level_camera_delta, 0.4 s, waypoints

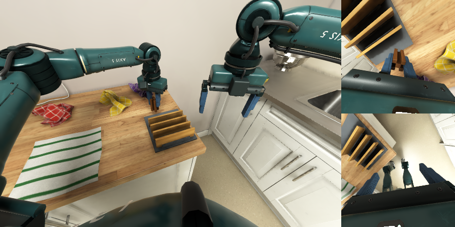R 150 235 274, 0 100 0, 99 0 -14, 110. L -73 345 454, 0 100 0, -91 0 41, 28. Base. Head 8 42. Camera 584, 0 67 74, 100 0 0

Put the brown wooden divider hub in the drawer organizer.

R500500500 L466460477500499500472 B500500500 E501500
